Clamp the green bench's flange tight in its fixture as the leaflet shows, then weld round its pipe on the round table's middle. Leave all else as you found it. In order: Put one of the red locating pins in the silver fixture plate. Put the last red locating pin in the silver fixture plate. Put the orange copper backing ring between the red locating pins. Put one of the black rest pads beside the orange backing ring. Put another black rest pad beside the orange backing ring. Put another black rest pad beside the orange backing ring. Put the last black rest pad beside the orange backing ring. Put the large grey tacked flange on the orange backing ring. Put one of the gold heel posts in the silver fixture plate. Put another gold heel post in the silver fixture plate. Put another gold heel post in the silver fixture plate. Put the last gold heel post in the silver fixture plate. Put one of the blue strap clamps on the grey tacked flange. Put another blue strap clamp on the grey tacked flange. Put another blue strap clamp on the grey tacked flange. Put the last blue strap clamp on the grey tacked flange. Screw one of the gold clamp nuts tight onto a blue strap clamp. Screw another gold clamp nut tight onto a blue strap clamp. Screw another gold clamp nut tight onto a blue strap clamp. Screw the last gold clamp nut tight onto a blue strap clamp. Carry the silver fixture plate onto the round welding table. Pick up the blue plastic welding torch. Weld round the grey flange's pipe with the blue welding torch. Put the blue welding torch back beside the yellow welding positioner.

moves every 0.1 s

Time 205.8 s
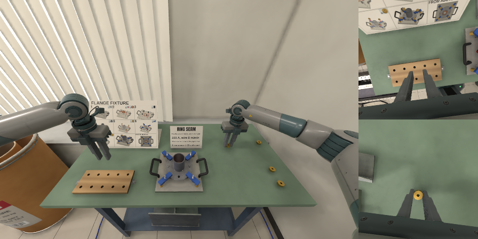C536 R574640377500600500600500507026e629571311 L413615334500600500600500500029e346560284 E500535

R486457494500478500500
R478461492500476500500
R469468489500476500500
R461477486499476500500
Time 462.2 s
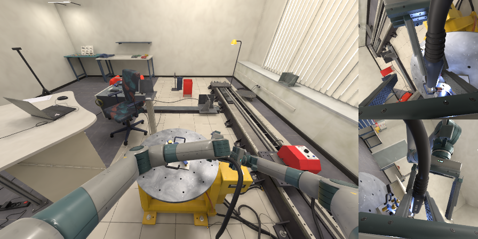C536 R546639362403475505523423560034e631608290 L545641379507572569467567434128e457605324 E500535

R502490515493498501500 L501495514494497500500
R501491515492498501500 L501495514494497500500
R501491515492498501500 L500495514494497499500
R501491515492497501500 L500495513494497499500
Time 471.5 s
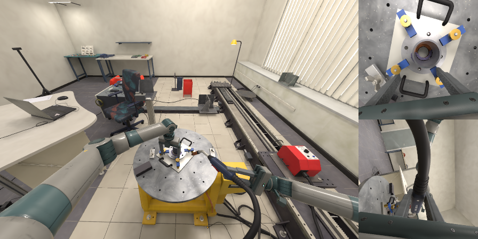C536 R552630326403485516520407532034e656591257 L482675384500600500595499467109e418597328 E500535

L489498509500534501500
L490498510501534501500
L491498510501534501500
L492498511501534501500e506490505
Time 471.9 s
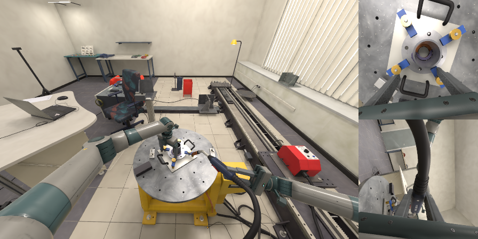C536 R552630326403485517520407532034e656591257 L479675387500600500582499442111e418595328 E500535

L493498511501534500500e507490506
L494498512501535500500
L494498513501536500500
L495498513501535501500
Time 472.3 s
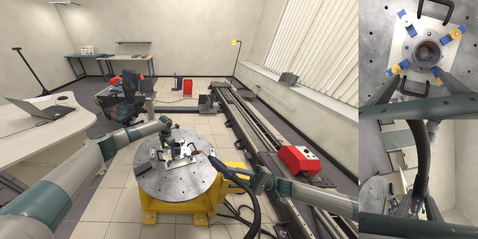C536 R552630326403485517520407532034e656591257 L477675391501600500562499421111e419593330 E500535

L496498513501535501500
L498498513500535500500
L499498513500534500500
L500498511500530500500
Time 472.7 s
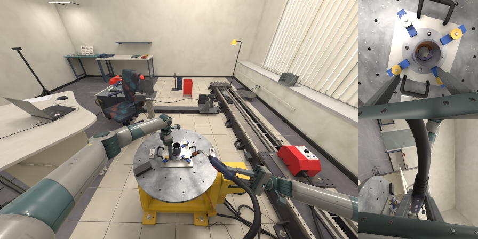C536 R552630326403485517520407532034e656591257 L477675396500600499536499407111e423591331 E500535

L501498508501526500500
L501498506501523500500
L501498505501521500500
hold
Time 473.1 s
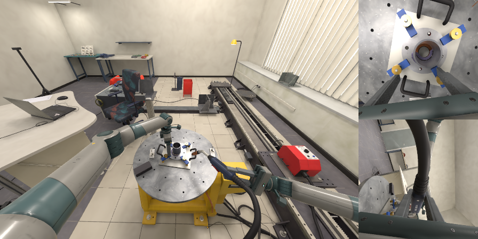C536 R552630326403485516520407532034e656591257 L477675399500600499521499402111e427590331 E500535

L501497501501512500500
L500496499500503500500
L499493498500495500500
L499486498500493499500
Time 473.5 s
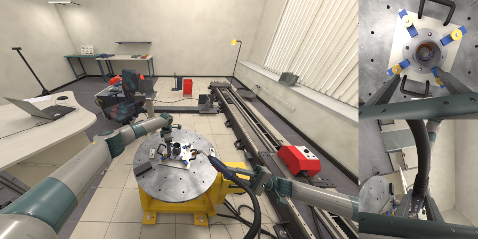C536 R552630326403485517520407532034e656591257 L478674399500600500521500402111e427590332 E500535

L499477498
L499466499500497500500e495481505
Re499499505 L499457500
L499458500
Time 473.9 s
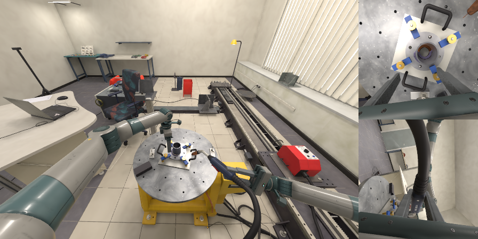C536 R552630326403485516520407532034e657591257 L478663399500600500525500403111e424585333 E500535

L499466500500499500500
L499479499
hold
hold
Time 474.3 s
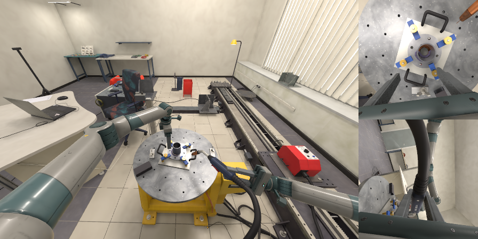C536 R552630326403485516520407532034e657590258 L478657400500600500526500403111e423581334 E500535

hold
hold
L494495495502501499500
R498497498 L489492491505503499500
R496498497500501501500 L483487484510505498500
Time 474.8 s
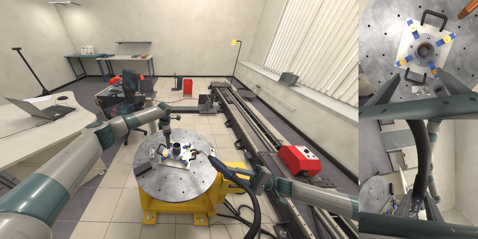C536 R552630326403485517520407532034e656590258 L476656398500600503524503403111e420580333 E500535

R494498495501501501500 L480485477514506497505
R490499493502501500500 L481484467517508497500
R486500490502502499500 L485484458519509496504
R480502489503503498500 L493486450521510496500
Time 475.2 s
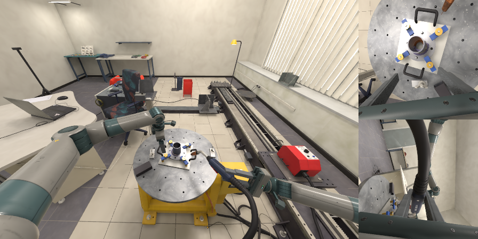C536 R549631324403486518519406529034e657590257 L471651388504597522516521404120e400581327 E500535

R476504488503503497500 L500488445521511495505
R471505487504503497500 L508492441522511495500
R468506488505504496500 L513495441521511496500
R465507489506504495500 L518497442522511496500
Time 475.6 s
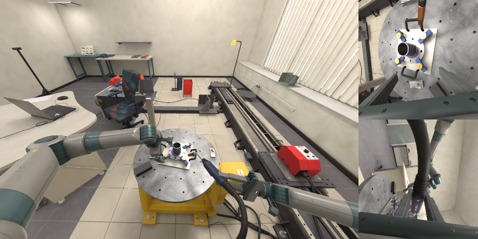C536 R540633321403490521514404523034e656593256 L473649371512589545506544411125e384585318 E500535

R463508491506505494500 L522497444522511496500
R462509493505505494500 L525499446522511495500e495530484
R461510495505505494500 L528498450522511495500
R462511498504504494500 L530499455522511495500
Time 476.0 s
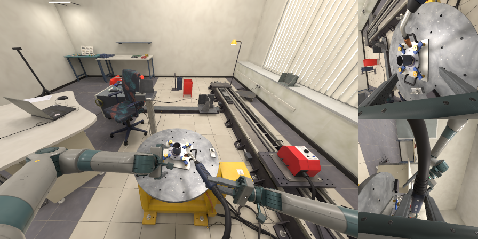C536 R528637319403497526507401515034e654598257 L481648355522575563499565424125e381594313 E500535

R464512500504504493500 L531498459522511496500
R466512503503504493500 L531498465522511496500
R468513505503505494500 L531497469523510496500
R471512506503504495500 L531497475523510495500
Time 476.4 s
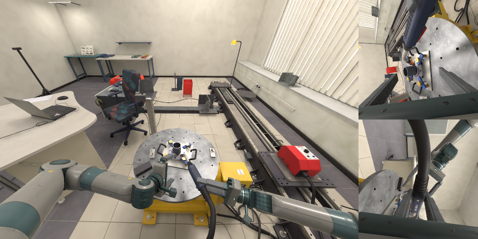C536 R518642321405505530498401511034e650606259 L491648344533556576494581442125e385607309 E500535

R474512508502504496500 L531496478523511495500
R479512509501503496500 L529496483523511495500e508525485
R484512509500503497500 L527495487523511496500e506520488
R488511509 L526495491523511496500e505516490
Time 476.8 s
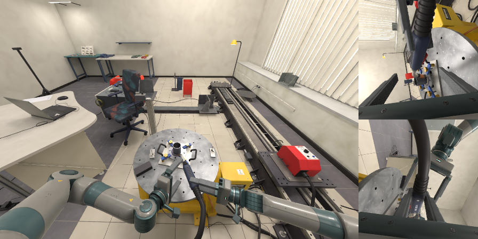C536 R512647324406510533493401509034e645612262 L501647339544535583492593465125e389617304 E500535

R492510508500501500500 L525495495522511496500e505513492
R495508508500501501500 L525496500518509497500e509510496
R497507507 L526496504514507497500e514508502
R498504505 L524497507e517505506
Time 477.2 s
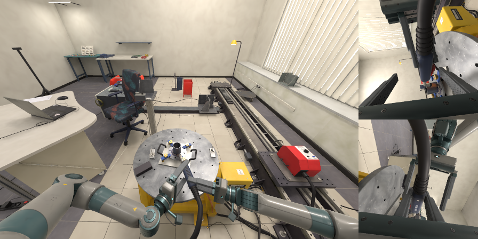C536 R510651326406510534492401509034e643615263 L509646339553516583493599485125e392621302 E500535

L520498508
L512498506
R499497499500501501500 L506499503
R499497499
